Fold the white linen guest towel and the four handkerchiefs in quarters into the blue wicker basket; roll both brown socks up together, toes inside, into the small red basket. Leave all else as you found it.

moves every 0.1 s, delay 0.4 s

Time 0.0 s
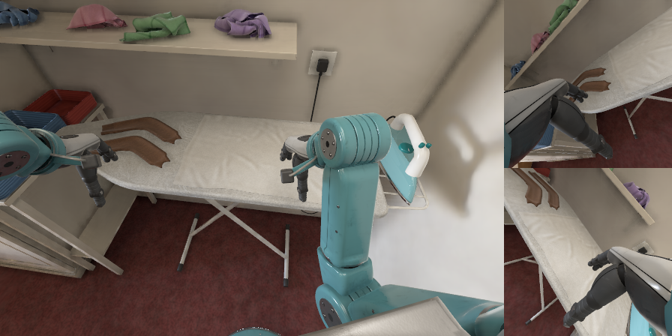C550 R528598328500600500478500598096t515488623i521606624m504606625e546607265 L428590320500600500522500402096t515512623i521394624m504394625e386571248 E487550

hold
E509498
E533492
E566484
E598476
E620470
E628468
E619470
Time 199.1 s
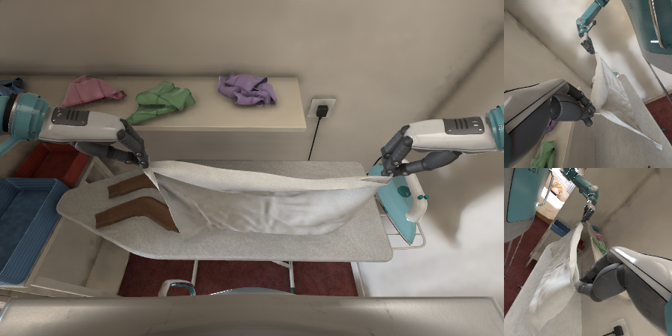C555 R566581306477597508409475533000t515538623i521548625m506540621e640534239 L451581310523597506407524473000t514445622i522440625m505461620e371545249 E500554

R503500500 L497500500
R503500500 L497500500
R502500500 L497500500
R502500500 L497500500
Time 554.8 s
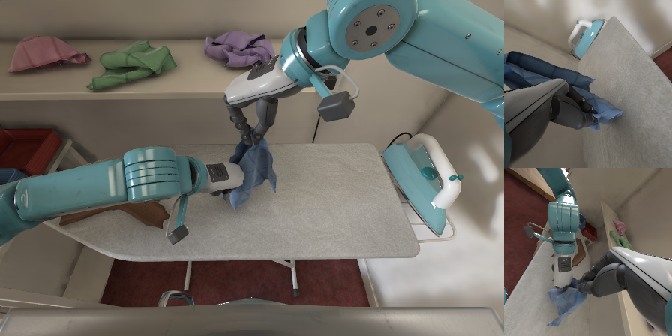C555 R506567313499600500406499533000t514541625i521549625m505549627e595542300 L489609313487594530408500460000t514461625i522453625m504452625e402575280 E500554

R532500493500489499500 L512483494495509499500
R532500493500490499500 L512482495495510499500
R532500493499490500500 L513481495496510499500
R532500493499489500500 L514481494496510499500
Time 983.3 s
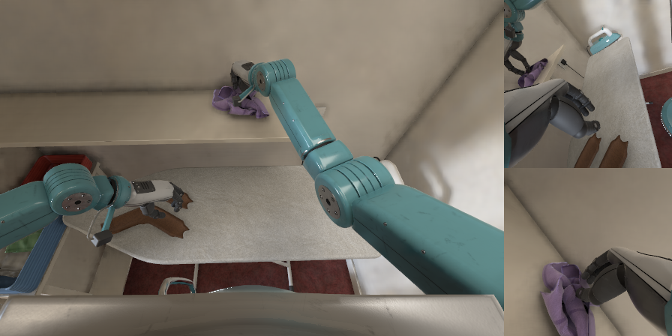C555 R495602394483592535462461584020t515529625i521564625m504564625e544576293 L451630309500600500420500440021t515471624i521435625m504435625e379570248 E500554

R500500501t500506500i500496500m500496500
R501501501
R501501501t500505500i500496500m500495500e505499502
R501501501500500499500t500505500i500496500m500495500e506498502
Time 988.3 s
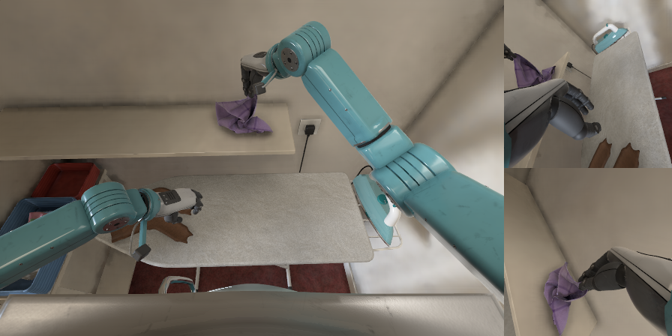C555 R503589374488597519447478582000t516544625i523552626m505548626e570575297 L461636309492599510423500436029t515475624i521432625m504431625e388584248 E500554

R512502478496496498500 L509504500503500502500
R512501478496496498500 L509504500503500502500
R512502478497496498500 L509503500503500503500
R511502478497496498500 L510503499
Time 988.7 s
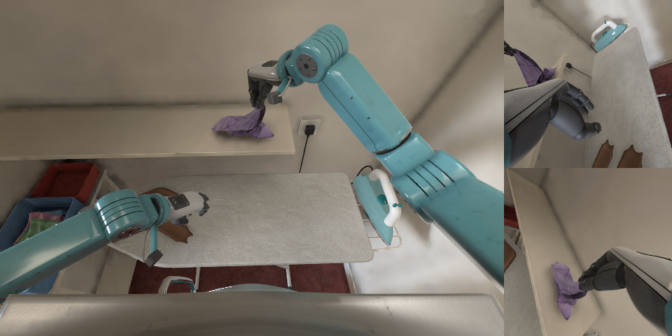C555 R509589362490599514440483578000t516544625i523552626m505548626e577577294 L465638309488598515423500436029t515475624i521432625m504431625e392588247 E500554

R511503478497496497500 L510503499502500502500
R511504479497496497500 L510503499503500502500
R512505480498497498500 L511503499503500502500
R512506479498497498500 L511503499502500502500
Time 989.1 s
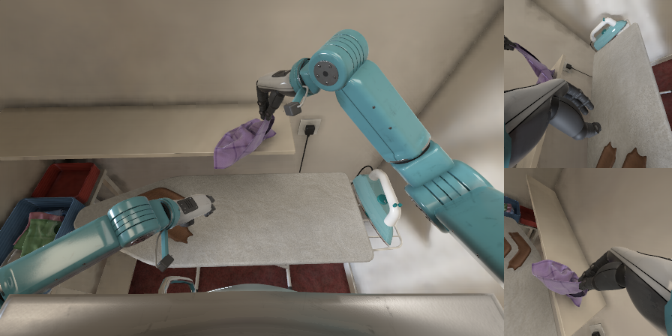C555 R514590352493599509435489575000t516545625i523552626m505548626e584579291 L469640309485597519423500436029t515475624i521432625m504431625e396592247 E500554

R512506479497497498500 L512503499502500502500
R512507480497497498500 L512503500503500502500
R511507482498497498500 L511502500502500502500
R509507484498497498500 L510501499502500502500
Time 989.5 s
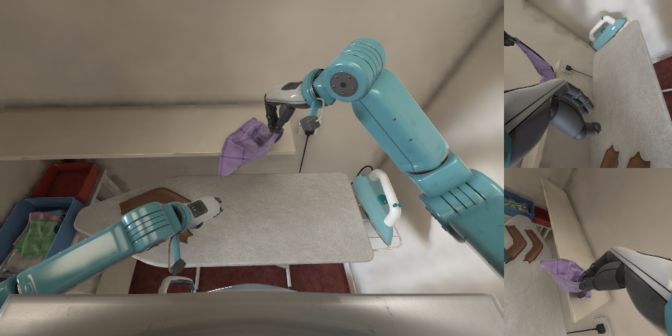C555 R519592342496600505431494572000t516545625i523552626m505548626e590580287 L473641309482596523423500436029t515475624i521432625m504431625e401595247 E500554

R507505488 L507501500
R505503492499499499500 L505501500501500501500
R502501496
L501500500
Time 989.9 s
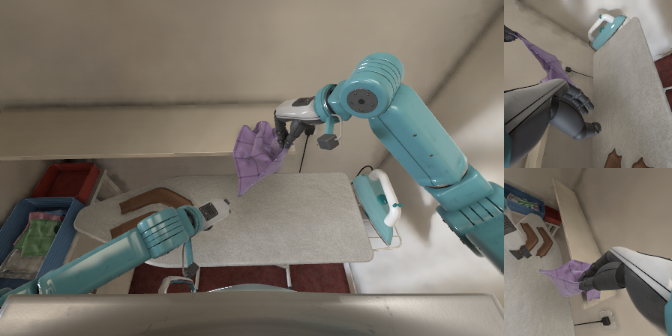C555 R524594335498600502428497570000t516545625i523552626m505548626e596582283 L478642309479594525423500436029t515475624i521432625m504431625e406599247 E500554

R500500500499500500500
R500500500
hold
hold
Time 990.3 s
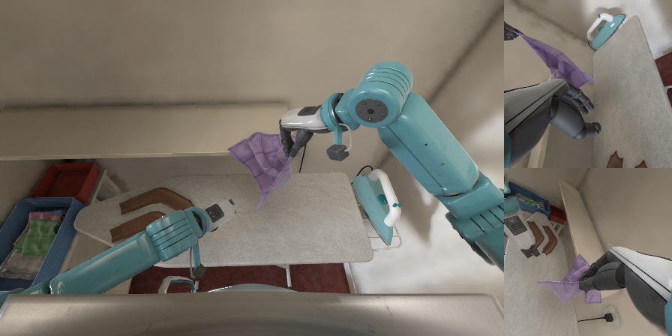C555 R527596330500600501427500568000t516545625i523552626m505548626e599582280 L480642309477594527423500436029t515475624i521432625m504431625e409600247 E500554

hold
hold
hold
hold
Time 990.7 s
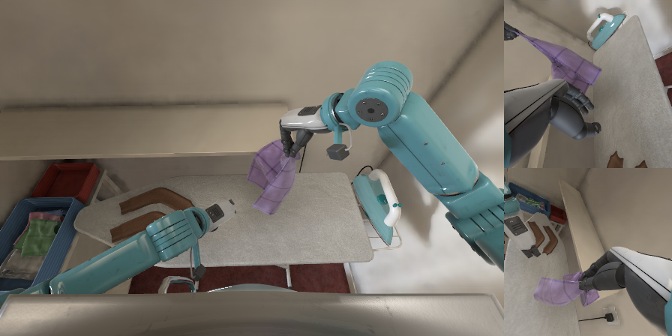C555 R527596330500600500427500568000t516545625i523552626m505548626e599582280 L481642309477593527423500436029t515475624i521432625m504431625e409600247 E500554

hold
hold
hold
hold
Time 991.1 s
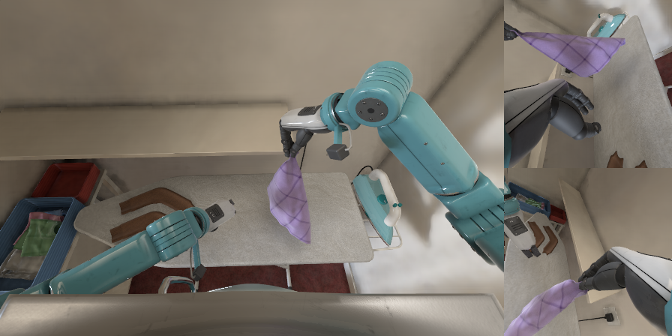C555 R527596330500600500427500568000t516545625i523552626m505548626e599582280 L481642309477594527423500437029t515475624i521432625m504431625e409600247 E500554

hold
hold
hold
hold
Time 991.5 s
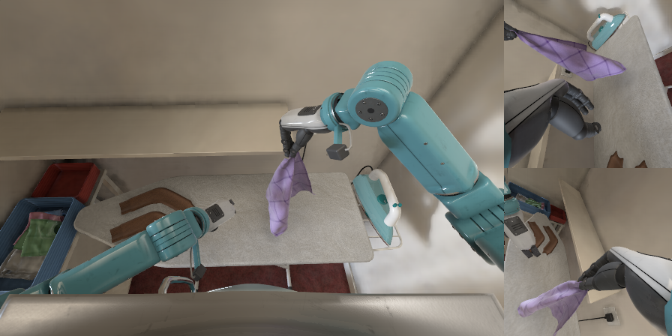C555 R527596330500600500427500568000t516545625i523552626m505548626e599582280 L481642309477594527423500437029t515475624i521432625m504431625e409600247 E500554

hold
hold
hold
hold
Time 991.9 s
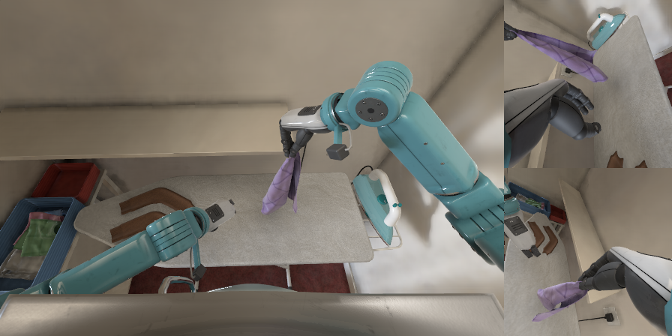C555 R527596330500600500427500568000t516545625i523552626m505548626e599582280 L480642309477594527423500437029t515475624i521432625m504431625e409600247 E500554

hold
hold
hold
hold
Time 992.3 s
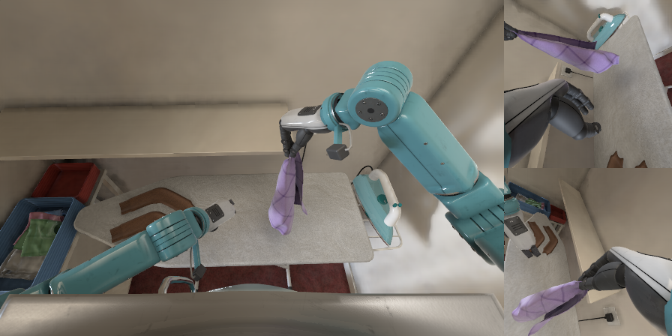C555 R527596330500600500427500568000t516545625i523552626m505548626e599582280 L481642309477594527423500437029t515475624i521432625m504431625e409600247 E500554

hold
hold
hold
hold
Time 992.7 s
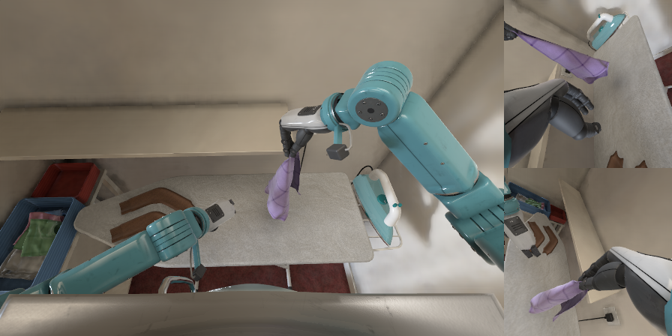C555 R527596330500600500427500568000t516545625i523552626m505548626e599582280 L481642309477594527423500437029t515475624i521432625m504431625e409600247 E500554

hold
hold
hold
hold
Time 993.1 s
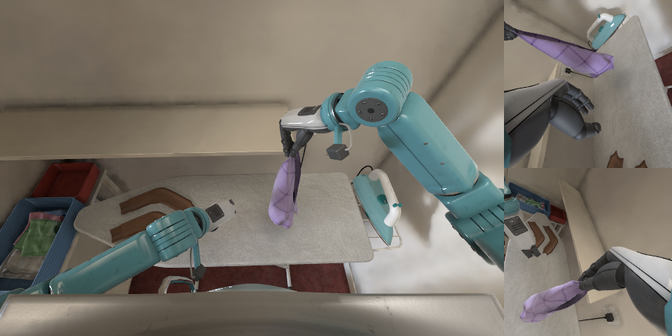C555 R527596330500600500427500568000t516545625i523552626m505548626e599582280 L481642309477594527423500437029t515475624i521432625m504431625e409600247 E500554

hold
hold
hold
hold
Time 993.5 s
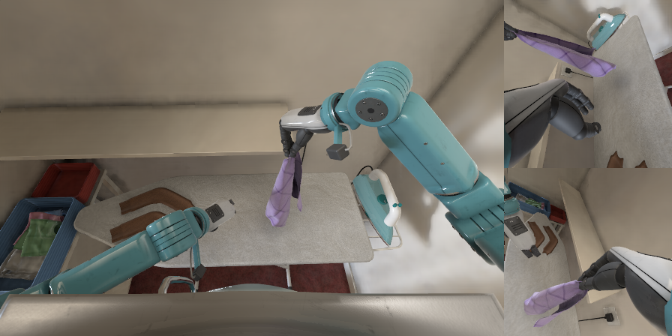C555 R527596330500600500427500568000t516545625i523552626m505548626e599582280 L481642309477594527423500437029t515475624i521432625m504431625e409600247 E500554

hold
hold
hold
hold
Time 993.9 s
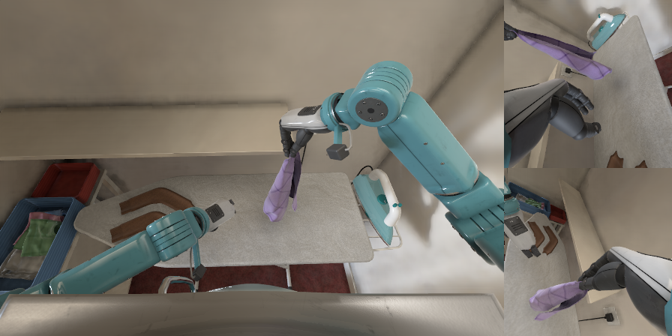C555 R527596330500600500427500568000t516545625i523552626m505548626e599582280 L481642309477594527423500437029t515475624i521432625m504431625e409600247 E500554

hold
hold
hold
hold
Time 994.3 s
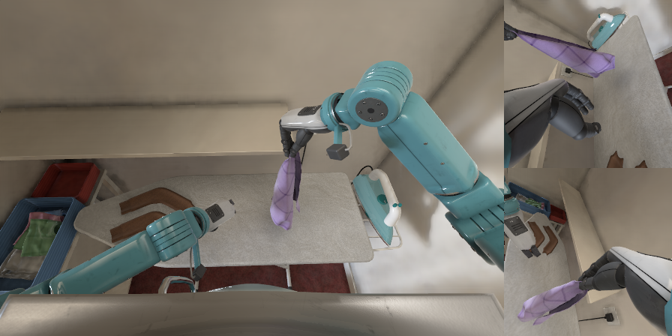C555 R527596330500600500427500568000t516545625i523552626m505548626e599582280 L481642309477594527423500437029t515475624i521432625m504431625e409600247 E500554

hold
hold
hold
hold
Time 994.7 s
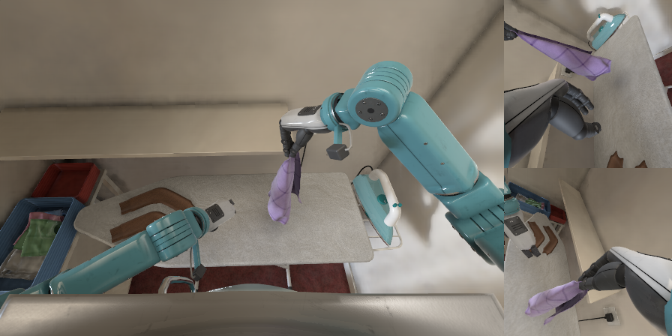C555 R527596330500600500427500568000t516545625i523552626m505548626e599582280 L481642309477594527423500437029t515475624i521432625m504431625e409600247 E500554

hold
hold
hold
hold
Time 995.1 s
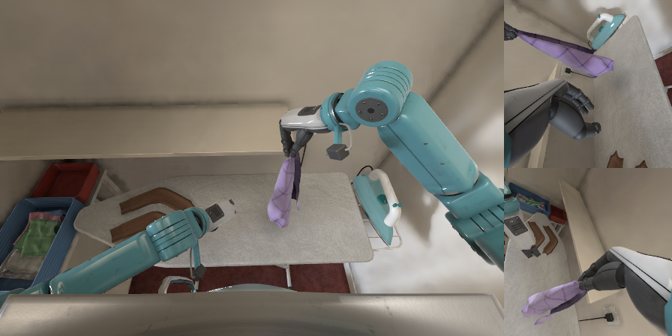C555 R527596330500600500427500568000t516545625i523552626m505548626e599582280 L481642309477594527423500437029t515475624i521432625m504431625e409600247 E500554

hold
hold
hold
hold
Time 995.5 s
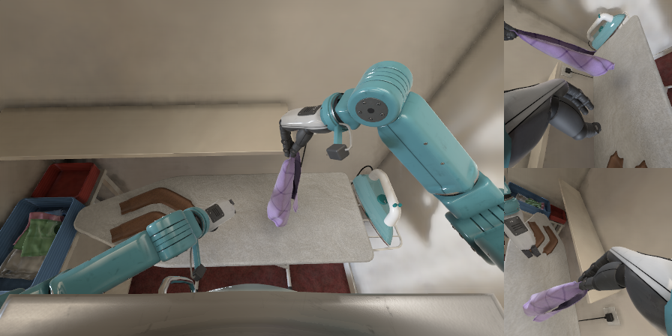C555 R527596330500600500427500568000t516545625i523552626m505548626e599582280 L481642309477594527423500437029t515475624i521432625m504431625e409600247 E500554

hold
hold
hold
hold
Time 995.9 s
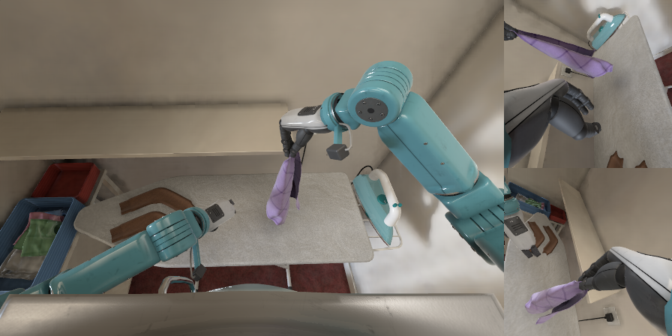C555 R527596330500600500427500568000t516545625i523552626m505548626e599582280 L481642309477594527423500437029t515475624i521432625m504431625e409600247 E500554

hold
hold
hold
hold
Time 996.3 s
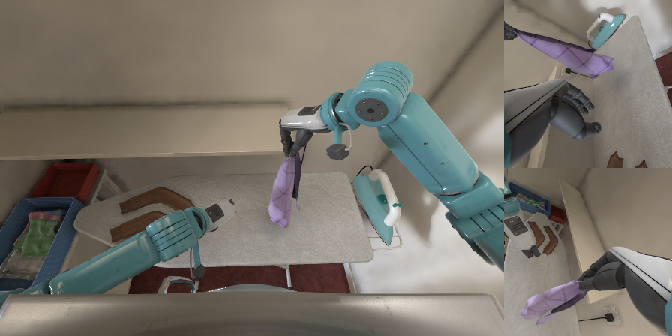C555 R527596330500600500427500568000t516545625i523552626m505548626e599582280 L481642309477594527423500437029t515475624i521432625m504431625e409600247 E500554

hold
hold
hold
hold
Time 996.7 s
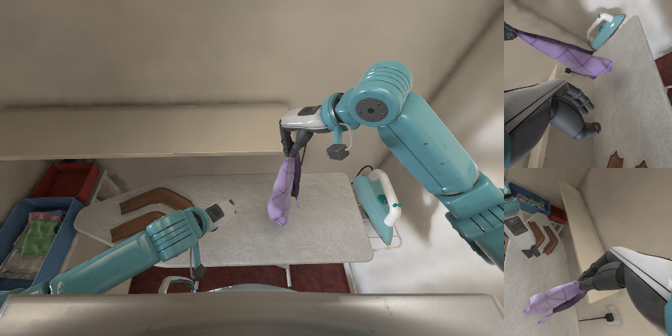C555 R527596330500600500427500568000t516545625i523552626m505548626e599582280 L481642309477594527423500437029t515475624i521432625m504431625e409600247 E500554

hold
hold
hold
hold
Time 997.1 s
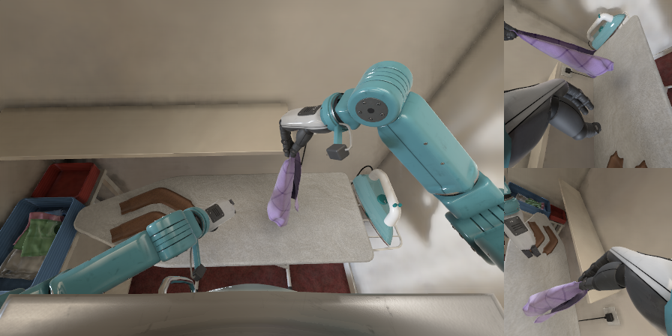C555 R527596330500600500427500568000t516545625i523552626m505548626e599582280 L481642309477594527423500437029t515475624i521432625m504431625e409600247 E500554

hold
hold
hold
hold
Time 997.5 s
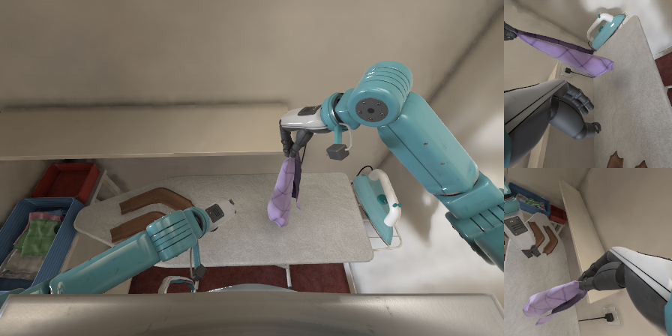C555 R527596330500600500427500568000t516545625i523552626m505548626e599582280 L481642309477594527423500437029t515475624i521432625m504431625e409600247 E500554

hold
hold
hold
hold
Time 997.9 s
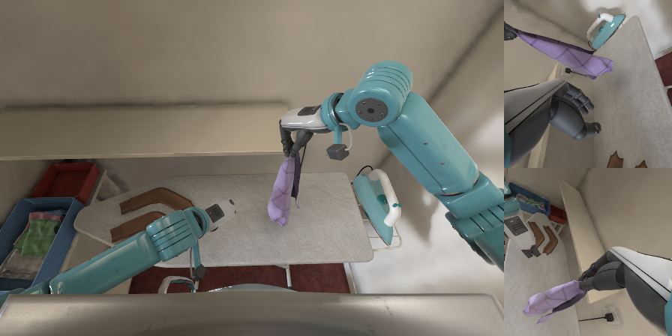C555 R527596330500600500427500568000t516545625i523552626m505548626e599582280 L481642309477594527423500437029t515475624i521432625m504431625e409600247 E500554

hold
hold
hold
hold
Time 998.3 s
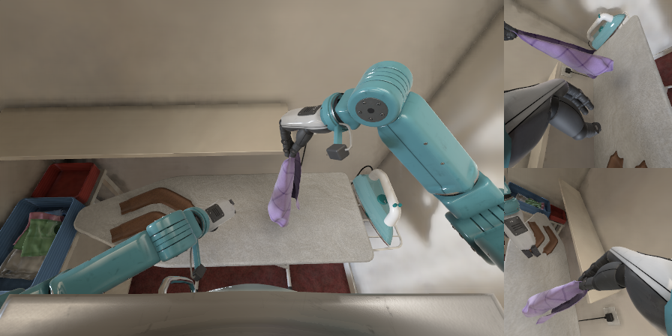C555 R527596330500600500427500568000t516545625i523552626m505548626e599582280 L481642309477594527423500437029t515475624i521432625m504431625e409600247 E500554

hold
hold
hold
hold
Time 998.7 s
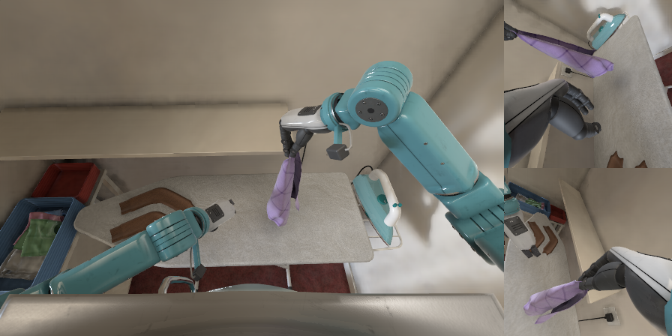C555 R527596330500600500427500568000t516545625i523552626m505548626e599582280 L481642309477594527423500437029t515475624i521432625m504431625e409600247 E500554

hold
hold
hold
hold
hold
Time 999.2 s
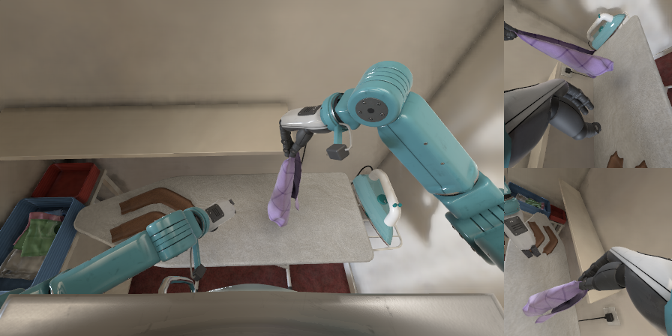C555 R527596330500600500427500568000t516545625i523552626m505548626e599582280 L481642309477594527423500437029t515475624i521432625m504431625e409600247 E500554

hold
hold
hold
hold
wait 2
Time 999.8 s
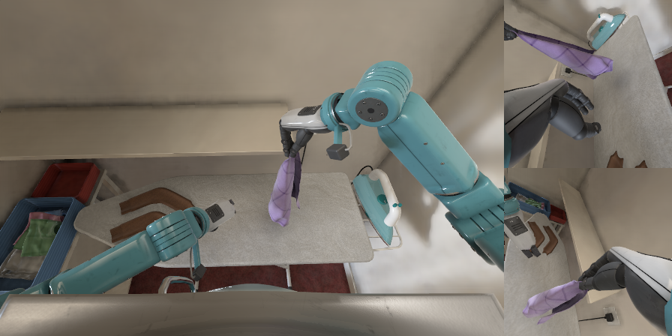C555 R527596330500600500427500568000t516545625i523552626m505548626e599582280 L481642309477594527423500437029t515475624i521432625m504431625e409600247 E500554

hold
hold
hold
hold
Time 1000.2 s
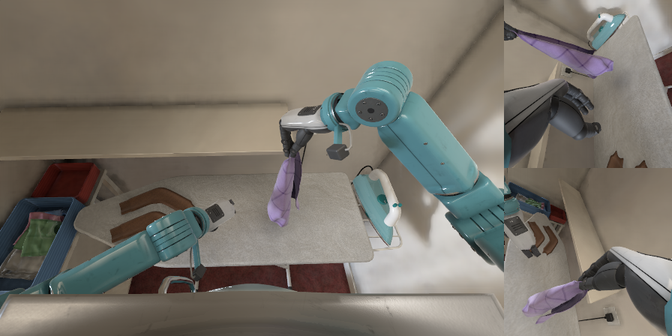C555 R527596330500600500427500568000t516545625i523552626m505548626e599582280 L481642309477594527423500437029t515475624i521432625m504431625e409600247 E500554

hold
hold
hold
hold
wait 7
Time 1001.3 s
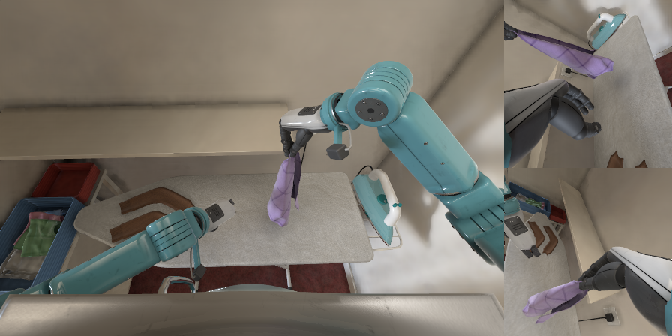C555 R527596330500600500427500568000t516545625i523552626m505548626e599582280 L481642309477594527423500437029t515475624i521432625m504431625e409600247 E500554

hold
hold
hold
hold
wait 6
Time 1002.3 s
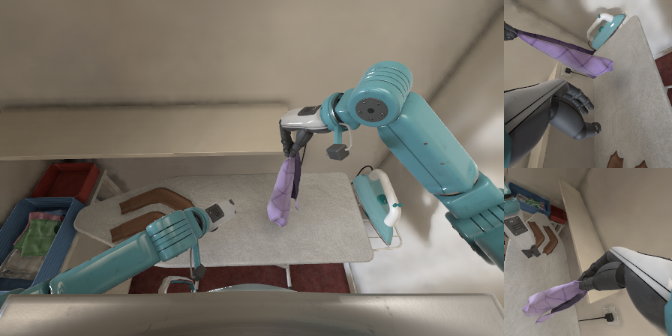C555 R527596330500600500427500568000t516545625i523552626m505548626e599582280 L481642309477594527423500437029t515475624i521432625m504431625e409600247 E500554

hold
hold
hold
hold
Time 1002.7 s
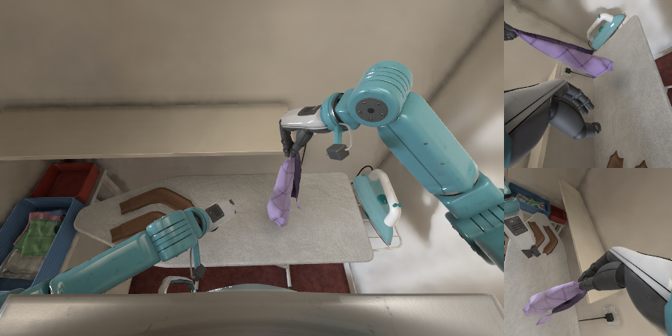C555 R527596330500600500427500568000t516545625i523552626m505548626e599582280 L481642309477594527423500437029t515475624i521432625m504431625e409600247 E500554

hold
hold
hold
hold
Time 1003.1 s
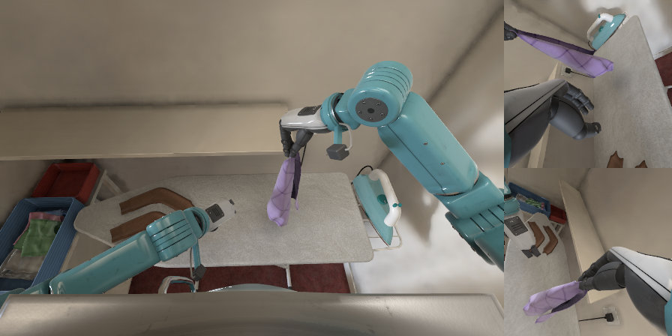C555 R527596330500600500427500568000t516545625i523552626m505548626e599582280 L481642309477594527423500437029t515475624i521432625m504431625e409600247 E500554

hold
hold
hold
hold
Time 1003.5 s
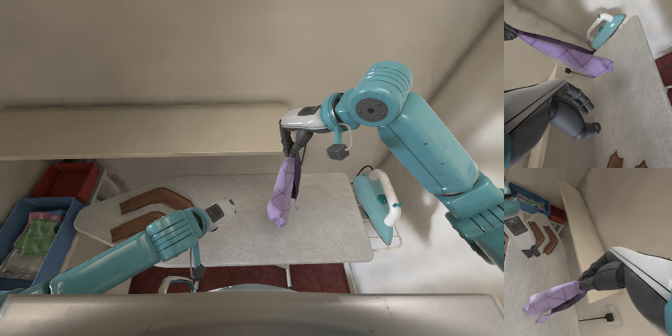C555 R527596330500600500427500568000t516545625i523552626m505548626e599582280 L481642309477594527423500437029t515475624i521432625m504431625e409600247 E500554

hold
hold
hold
hold
